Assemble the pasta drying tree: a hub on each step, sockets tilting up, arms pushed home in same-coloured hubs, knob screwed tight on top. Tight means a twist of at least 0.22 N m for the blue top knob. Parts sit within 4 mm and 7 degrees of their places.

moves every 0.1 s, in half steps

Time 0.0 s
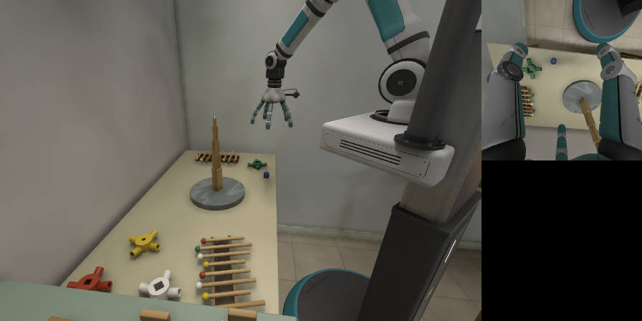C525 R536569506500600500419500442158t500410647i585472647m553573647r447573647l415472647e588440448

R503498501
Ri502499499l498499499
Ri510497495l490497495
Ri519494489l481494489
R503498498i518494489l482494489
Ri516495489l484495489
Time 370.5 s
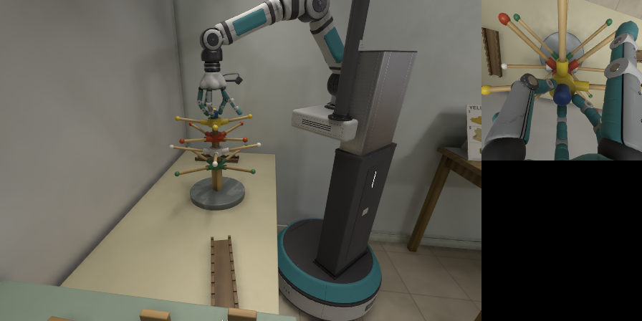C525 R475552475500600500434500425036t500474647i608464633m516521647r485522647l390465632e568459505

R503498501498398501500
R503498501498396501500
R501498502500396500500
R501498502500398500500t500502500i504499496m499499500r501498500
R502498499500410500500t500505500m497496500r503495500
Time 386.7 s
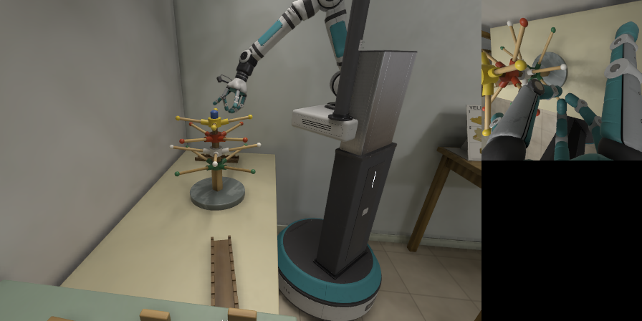C525 R485563527462587469579548539007t500489642i608465633m508510643r492510643l390464632e589447528

R476566461486526508500t500492505i504498496m503506504r496505504
R477562463488524507500i504499496l496499497
R480552468491520505500t500494503i504499496l499500499
R485538476493514504500l499500500
R491528482496510505500i504499496
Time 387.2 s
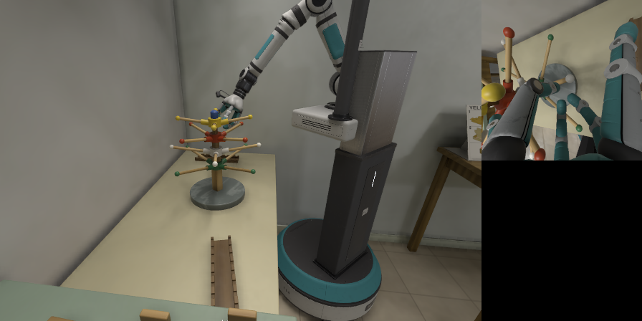C525 R479578518452582470582555518021t500481647i608465634m510515647r489515647l388464629e578451527

R494516490498506504500
R497508492497504502500
hold
hold
Ri504498496
hold
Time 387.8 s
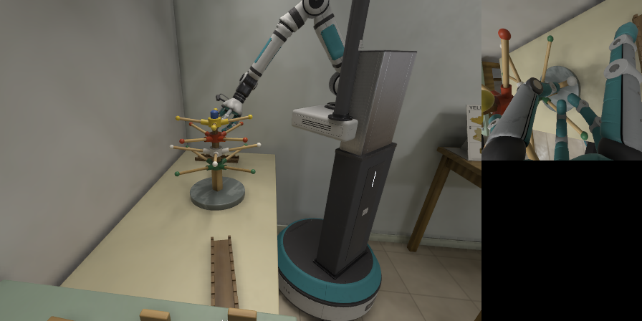C525 R478581517449581470581556514021t500481647i608465633m511515647r489515647l387463629e575452527

hold
R498504497
R494512494
R488524491i504499496
R482530490t500502500m499498500r501499500
R485526491t500503499m499497499r502498499
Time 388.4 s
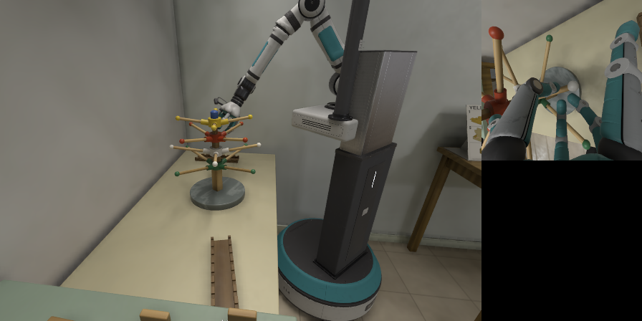C525 R475586515449581470582556514021t500481647i609464633m511515647r489515647l387463629e570455526

R491516494t500512493i502500498m494490494r507491494l502501502
R496506498501498502500t500502500i504499496m499498500r502498500l501500500
R497500499501496502500t500506497i503499497m496495497r504495497l501500501
R497498499500496500500t500512493i501500499m492490493r506492494l503501503
R497498499500496500500t500519487i497501502m489485488r510487489l506502505
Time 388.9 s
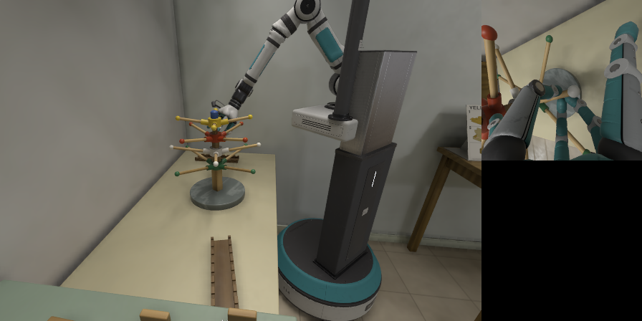C525 R472588514450581469581556516008t500488644i608465634m507511645r493510644l388464630e567457526

Rt500514491i495501504m492487491r507490493l506502505
Rt500513492i495501503m492488492l506502505
Rt500512493i497501502m493488492r506491494l506502505
Rl506502505
Rt500511493m493489492r505492494l506502504
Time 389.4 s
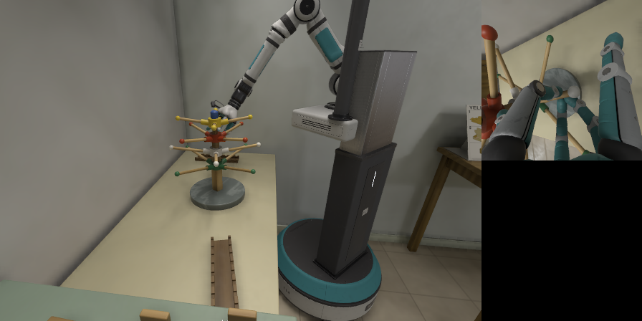C525 R472588514450581469581556517007t500489644i597468642m507510645r494509644l397467638e567458527

Rt500510494m494490493r505493495l503501502
Rt500509495i503499498m495490494r504494496
R504498500m495491494l503501502
R504498500500502500500t500508495
R507498500500504500500m495491495r503495497
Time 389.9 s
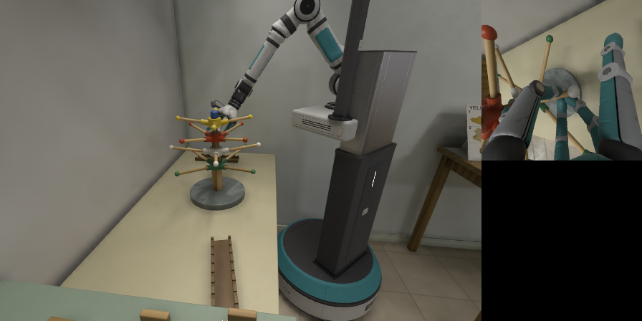C525 R472588514450581469581556516007t500488644i598468641m507510645r493509644l403468642e567458527

Rt500508495m496492495
Rr503496497
Rt500507496
Rr502496498
hold
Rr503496498
hold
R503498498
R506498499500502500500t500506497m497492496r502497498
R506498499
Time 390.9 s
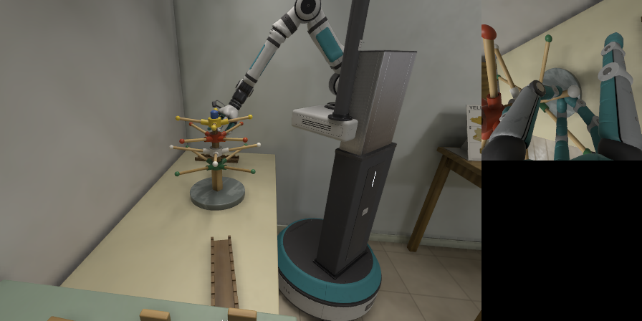C525 R473588514449581470581556514008t500488644i598468641m507510645r493509644l404469642e568457526

Rm497493496
R503498498t500505497r501498499
Rm498494496r501499499
Rt500504498m498494497r500499500
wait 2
R502498499500502500500t500502498i501500499m499497498r500499499
Rt500501500i501500500m500500499r500500499
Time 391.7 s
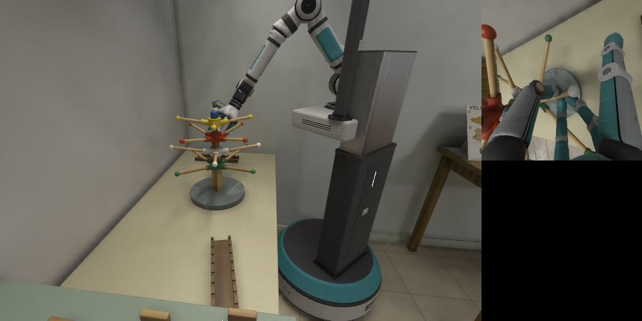C525 R473588514449581470582556514009t500487645i597469642m508511645r493510644l404469642e568457526

Rt500499500m500501500r500501500
Rm501501500r499501500
Rt500499500r499501500
Rt500499500i499500501m501501500r499501500
hold
Ri499500501
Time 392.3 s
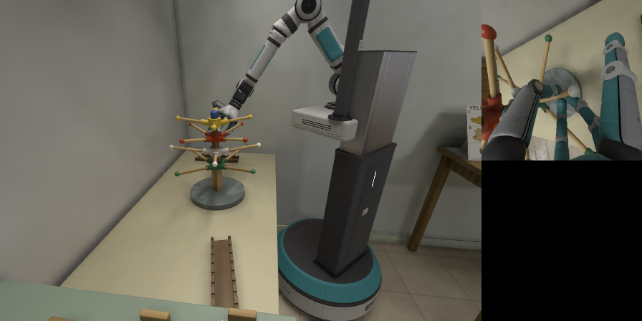C525 R473588514449581470582556514013t500486645i598468641m509512645r492511644l404469642e568457526

Ri501500500
hold
R504498500
R508492502
R513484506i499500501
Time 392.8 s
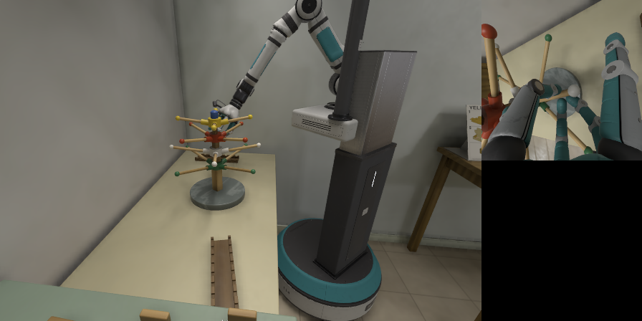C525 R474587514449581470582556514013t500485645i598468641m509513646r492511644l404469642e569457526

R519472512t500499500i503499498r499501501l496499497
R524464516t500497501i509497494m501501501r498502502l491497494
R526468524498500504500i508497494m501502501r498503502l490497493
R524478535497502507500t500497501i506498495m502502501r498503501l490497492
R523490549497508507500t500498501i504498496l493498494
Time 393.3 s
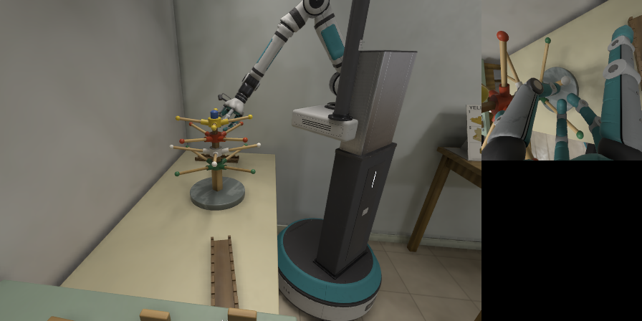C525 R479580521446579470580559512019t500482646i605466636m510514646r490514646l394466635e576452528

R521492560497512507500i504499497
R515484570499516506500i506498495l497499497
R509476579501522502500i505498496
R505468584502528496500i504499497
R498464584504530495500i504499496
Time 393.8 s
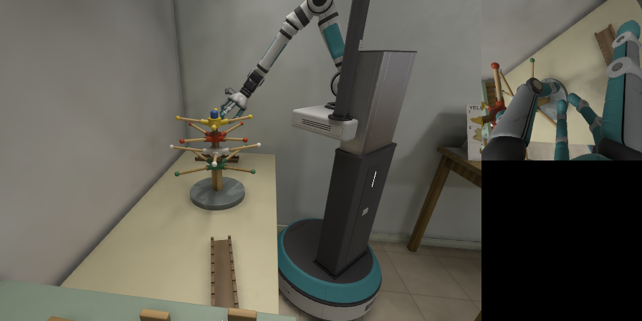C525 R482576539441578479580560498021t500481647i609464633m511515647r489515646l395466636e582450532

R492468575504526495500
R485476563504520495500i504499496l495498496
R477486550
R471496537501502497500
R465504527499496498500l496499497
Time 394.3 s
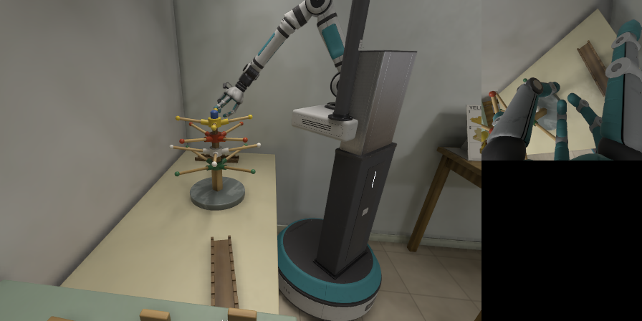C525 R475571556442580489581557488021t500481647i610465632m511515647r489515646l391465633e582450535

R462508521499492498500l496499496
R469508514497492499500
R481504507498494501500l497499497
R494500501
hold
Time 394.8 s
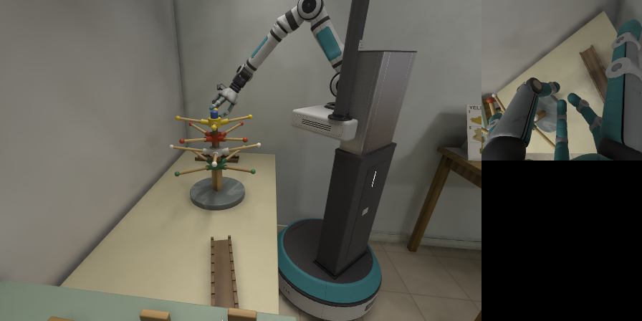C525 R469573559443581485582557492021t500481647i610465632m511515647r489515646l387464629e575454539

R503496501500500500500
hold
hold
R506494491501496502500t500498500m501502500r499502500
R511488484502490503500r498502500
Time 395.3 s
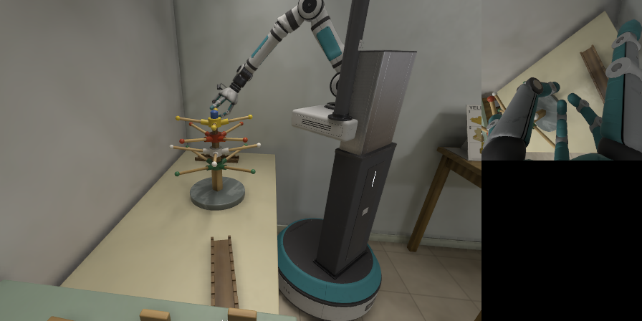C525 R469573558443580484582557494022t500480647i610465632m511515647r489516646l387464629e576454539

R517476471501482506500
R521470459503476508500
R524468448502474511500
R525472442502474511500
R523482439499478506500
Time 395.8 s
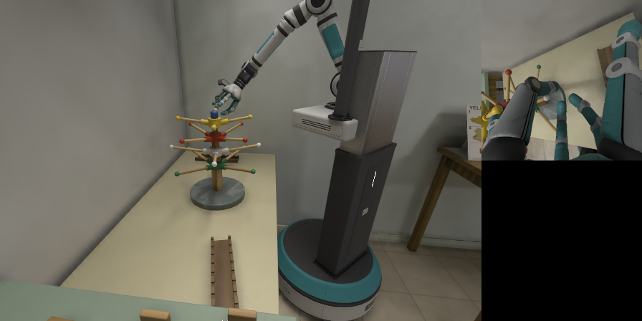C525 R475566545441576473577563512025t500479647i610465632m512517647r487517646l387464629e582450535

R519494436496482500500
R517510428492490495500
R514522423492496491500
R510532428494498490500
R507540435497500492500
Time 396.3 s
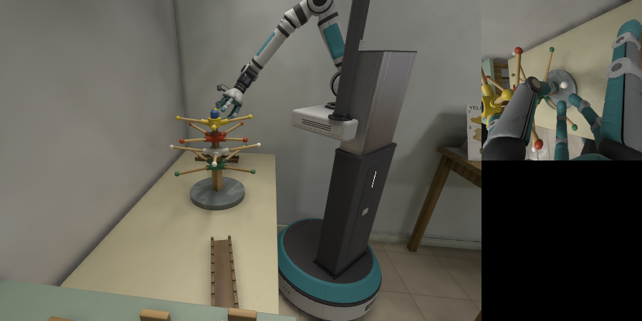C525 R478571526448578465579559514025t500479647i610465632m512517647r487517646l387464629e581450530

R504544446501504494500
R503542456505504497500
R503530470505502497500
R503518482
R503506493
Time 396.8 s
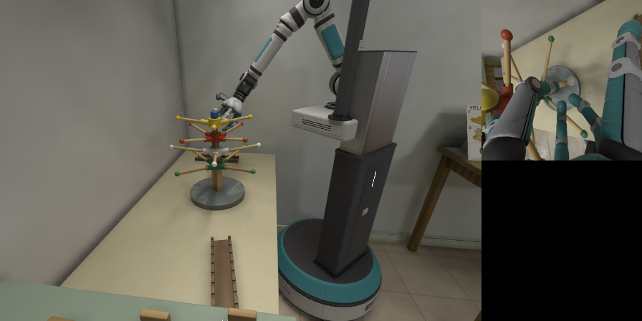C525 R478580517450581469582556514025t500479647i610465632m512517647r487517646l387464629e576452527

hold
hold
hold
R498506497501500502500t500502500i503499497m499499500r501498500
R491516494t500505498i502499498m497496498r502497499l501500501
R486526490502502499500t500501500i503499497m499499500r501500500l500499500
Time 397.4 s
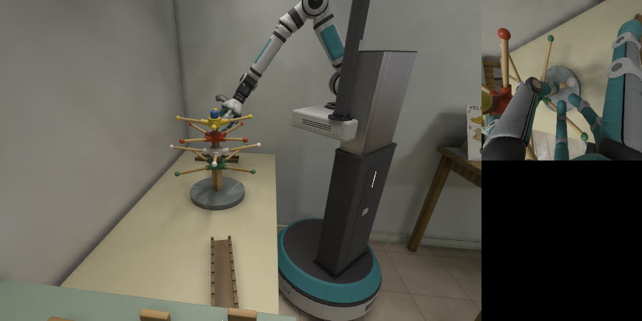C525 R477582516449580469581557514022t500481646i610465632m511516646r488516646l387464629e574453527

R483530487t500502500m499498500r502498500l500499500
R486526490t500502501m498498501r502497501l500500499
R491518494501500502500
R496506498t500507497i501499498m496494497r503495497l501501501
R499500498t500501500i502499497m499499500r501499500l498500498
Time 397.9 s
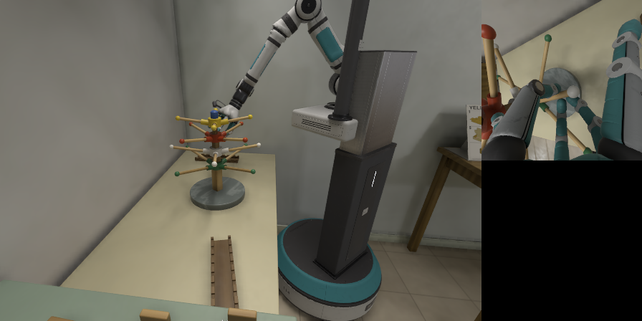C525 R473588514449581470581556514014t500485646i610464632m509512646r491512646l390464632e568457526

R500498500500498500500i504499496l498499498
R500498500i504499496r499502501l497499497
Rt500504498i503499497m498497498r502497498l498499498
Rt500499500i504499496m501500500r500499500l496499496
Rt500499500i504499496r500500501
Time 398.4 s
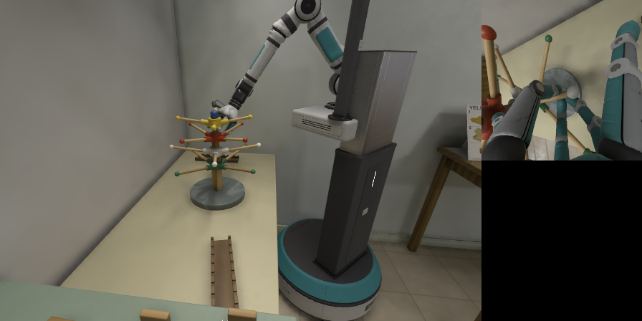C525 R473588514450581470581556515012t500486646i609465632m508512646r491512646l390464632e568457526

Rt500498501i504499496m501501501
Rl497499497
Ri504498496
Rt500499500m501501500r499502500
Rt500495500m503504500r497504500
Rt500492500m505507500r495507500
Rt500489500m506509500r494509500l496499496
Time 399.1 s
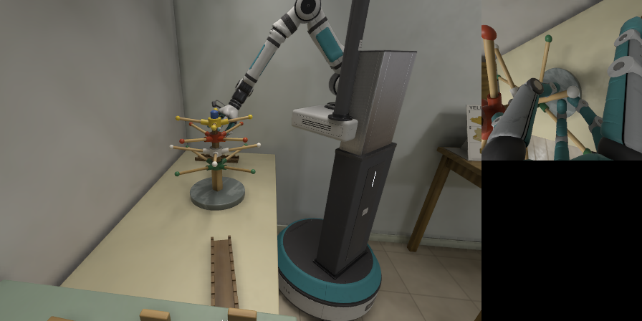C525 R473588514450581470581556515022t500480647i612463630m511515647r489515647l390464632e568457526

Rt500490500m506509500r494509500
R506494501t500493500
R508490502r497504500
R512484504
R514480508
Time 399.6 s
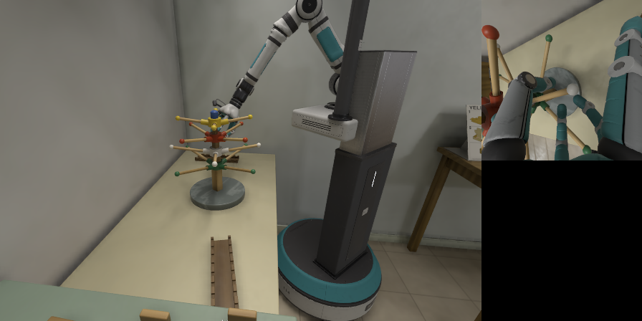C525 R474586515450581470581556515043t500470647i612463630m517524647r483524647l390464631e569456526

R518472510
R521470511
R522468512
R524464516
R531450530
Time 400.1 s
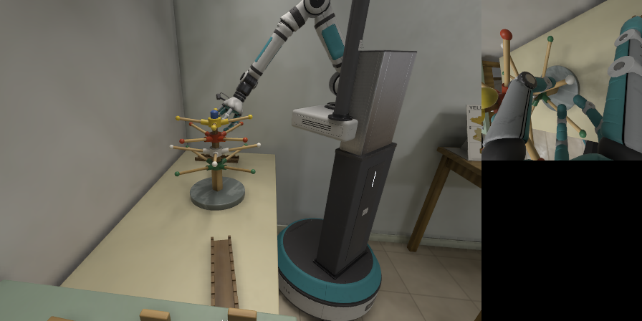C525 R479578518449581470581556515043t500470647i612463630m517524647r482524647l389464631e578451527

R540436546
R546428556
R547428558
R545428557
R541432555
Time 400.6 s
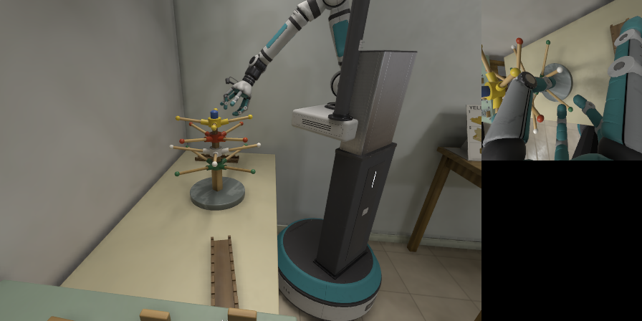C525 R490560532449581470581557515043t500470647i612463630m517524647r482524647l389464631e596444527

R533448543
R522464529
R511482514
hold
hold
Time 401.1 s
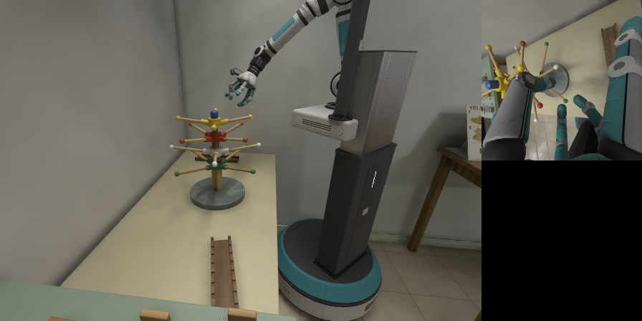C525 R495552539449581470581556515043t500470647i612463630m517524647r482524647l389464631e604443526

hold
hold
R503500498503494501500t500503500i501500499m498497500r502497500l498499498
R507506496506488501500t500505500m497495500r503495500
R510514494509478504500t500505500
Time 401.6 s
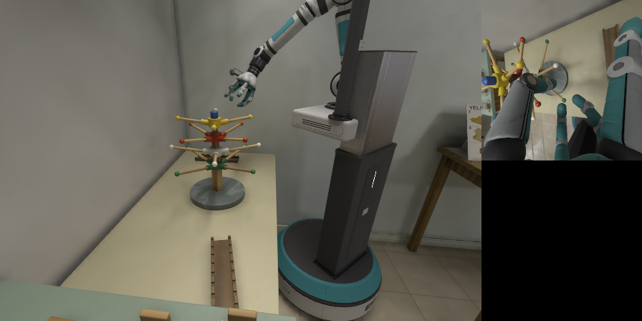C525 R495554538451581469580556521037t500473647i611464631m516521647r484522647l389464631e603443527

R513522490515466505500t500505500m497495500r503495500
R519534486522454505500t500505500m496495500r503495500
R525542480529444505500t500505500m496495500r504495500
R533550473536436506500t500505500m496495500r504495500
R538556467538430505500t500505500m496495499r504495499
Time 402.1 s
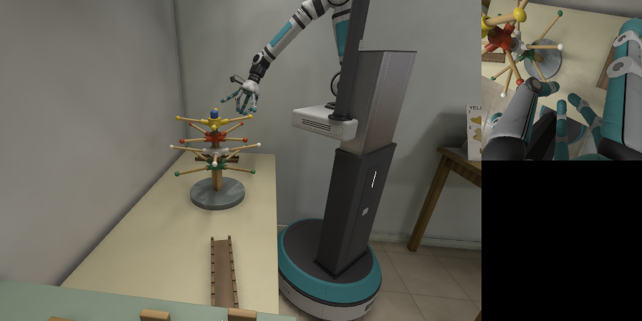C525 R502565533463588469554547569021t500481647i611464631m511515647r489515647l389464631e599444527

R542558465539428502500t500505500m496495499r504495499
R542560465538426500500t500505500m496495500r504495500
R537564465533426501500t500505500m497496500r503496500
R534566467528430499500t500505500m497496500r503496500
R526566474522436501500t500505500m496495500r504495500
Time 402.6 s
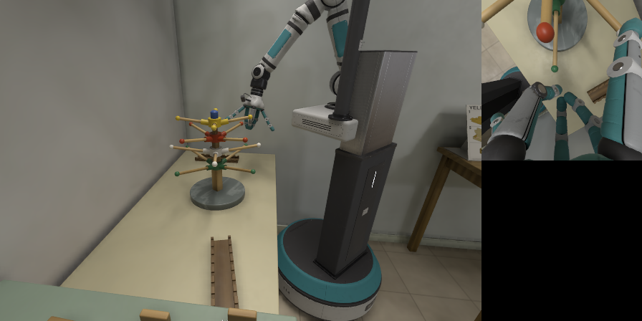C525 R511583524480596479495521598007t500488647i611464631m507509647r493509647l389464631e592446526

R518564480518444503500t500505500m496495501
R511558484514458503500t500505500m495494502r505494502
R507550484508470502500t500505500r505495501
R503536489503484501500t500504497i501500499m493493497r506494495
R499522494t500515490i499500501m487484490r514484489l501500500
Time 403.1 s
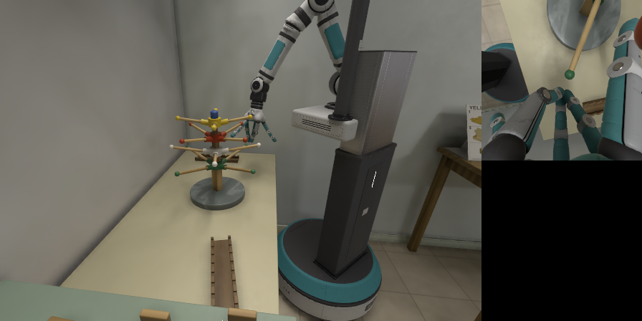C525 R513596520485597482466512593000t500493647i611464631m506504650r494505650l389464631e580450525

R499510498t500519486i495502505m484481486r516481486l505502504
Rt500512493i491503507m488488492r512488493l509503507
Rt500505498m492494496r508494496l510503507
Rt500502499i494502505m494497497r506497497l503501503
Rt500502498i495501503r506497497l496499497
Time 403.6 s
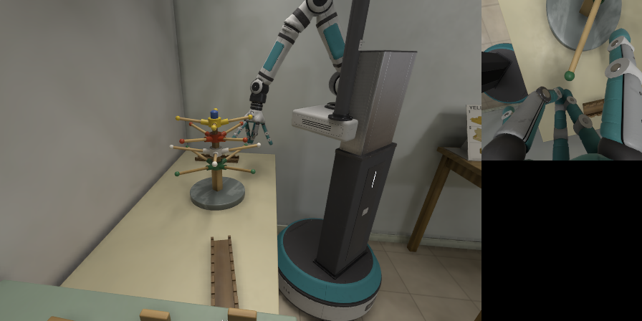C525 R513597520485597481466512593000t500493647i602467638m506503650r494503650l403468642e578451525

Ri498500501l492498494
R502498499i501499499m495498498r505498498
R497502495i501500499l498499499
R493506493l501500501
R492508491l502500501
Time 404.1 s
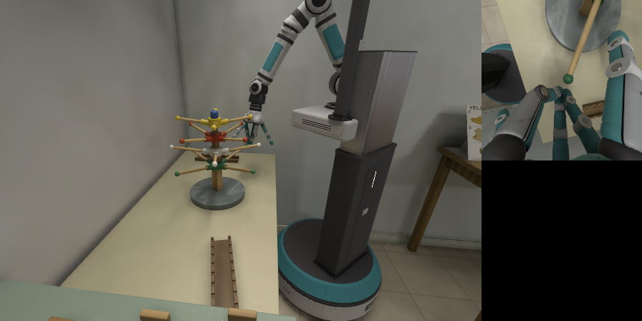C525 R512598519485597481466512593000t500491647i600467639m506501649r494502649l397467638e577451525

R491506489i501500499r504499498l499500499
R491502489t500504497
R492502491m496499498l500500499
R494502490l502500501
R494502487t500504498r504499498
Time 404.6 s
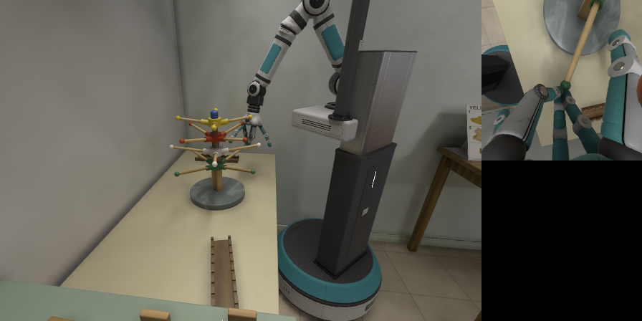C525 R510599516485597482466512593000t500491646i601467638m505502649r493501649l398467638e574453524

Rt500510495i501500499m493494496r508494495l500500501
Rt500522486i501500500m486483486r517484486
Rt500532474i497501502m479473475r524475475l504501502
Rt500532473i494502504m478471473r525475474l501501501
Rr525475474l501501501
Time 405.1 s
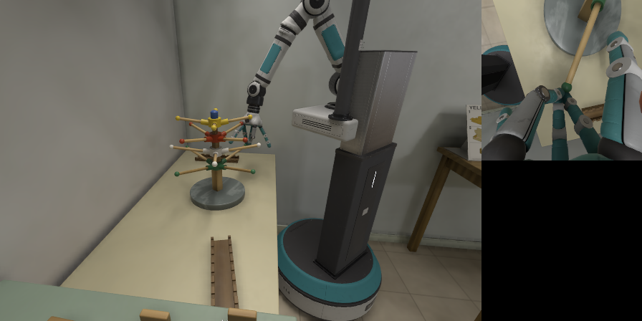C525 R509600516485597482466512593000t500494645i598468640m502504649r493499649l399467639e574453524

R499498498i493502504r525476474l504502503
R500496500i493502504l502501502
R502496503t500531474i494502503r526476474l501500500
R506496506t500530475l500499500
R511496510i497501501l501500500
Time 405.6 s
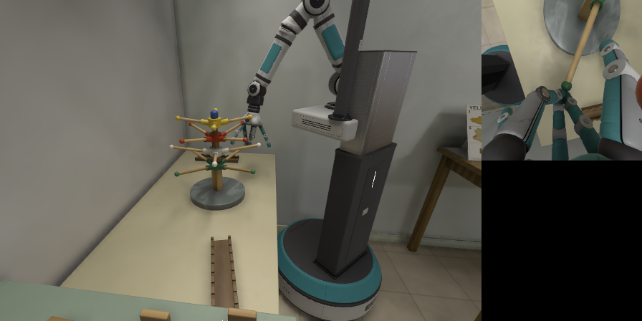C525 R510599516485597482466512593000t500496645i590471644m503504650r492500649l401468640e575453524

R513494513t500527479m480472477r525477477l503501502
Rt500529475m479470473r526475473l501501501
R505498504l503501501
Rt500530474l501500500
Rr527475474l500500499
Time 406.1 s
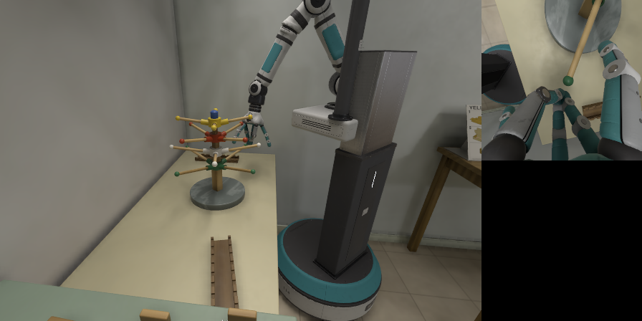C525 R511599518485597481466512593000t500495645i589471645m502504649r492499649l405469642e576452525

R503498501t500529475m480471474r526475474l501500500
R508496505t500517484i506498497m487482485r517487486l496499498
R513494513t500492497i513496493m502503495r503508495l490497493
R519490531t500478501i518494489m515521498r490522499l486495490
R526486545t500474503m515521500r488523500l486495489
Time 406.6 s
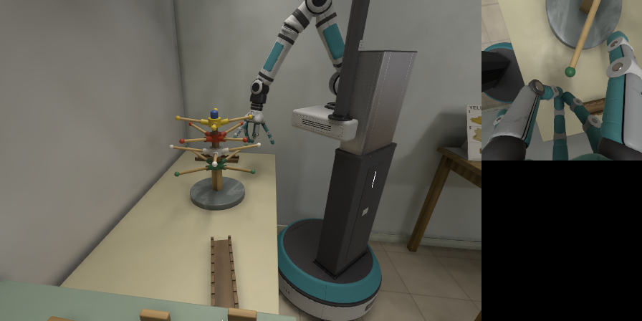C525 R514597523484597481466512593013t500483644i602467638m508511647r490508646l394465635e578451526

R528482560i512496491m512518502r490520502
R530480571i508497493m507510500r495512500
R531480577
R530480575t500500501
R527482566t500501500m501501499
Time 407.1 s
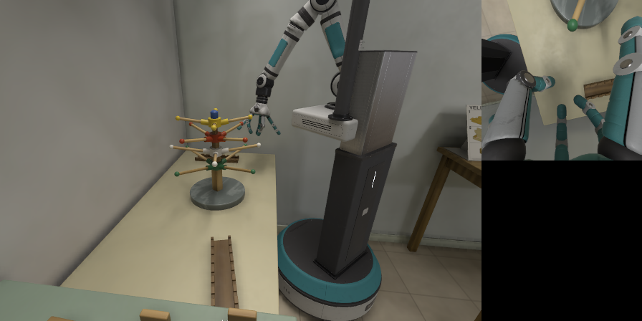C525 R521592542484597481466513593045t500469647i612463629m518525647r482525647l387463629e585448532

R522484555
R516488537
R509492523m500499500r500499499
R506496510
hold
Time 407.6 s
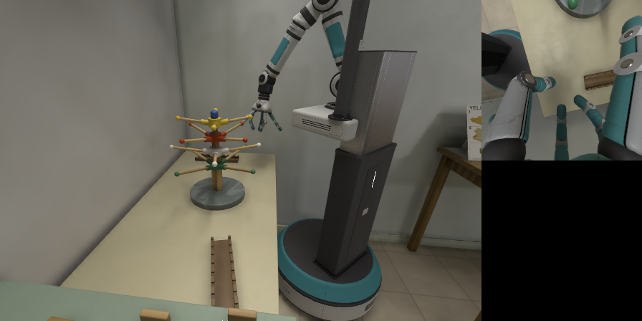C525 R524590549484597481466513593044t500470646i612463629m518525647r482524646l387463629e589448535

hold
hold
hold
hold
hold
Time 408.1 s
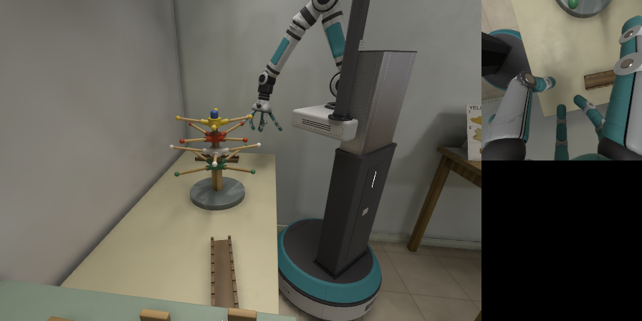C525 R524590549485597481466512593044t500470646i612463629m518524647r482524646l387463629e589448535

hold
hold
hold
hold
hold
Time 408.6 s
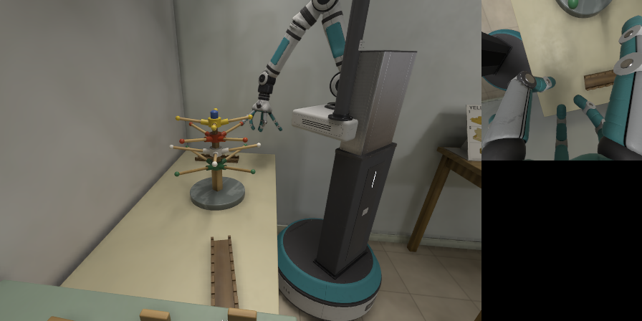C525 R524590549485597481466512593044t500470646i612463629m518524647r482524646l387463629e589448535

done
